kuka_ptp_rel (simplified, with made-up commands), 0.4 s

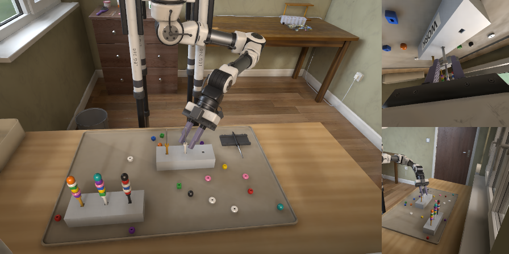R joints -94 81 99 134 -82 -44 7, 658 38 869, 51 -50 -70, 71 71 1, 28. Torso joints 616. Base. Camera 1180 -34 1366, -76 12 -63, 11 99 5

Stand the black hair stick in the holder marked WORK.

PTP_REL {A1 -3.04, A2 1.48, A3 -2.18, A4 0.53, A5 -5.33, A6 -1.69, A7 3.09}
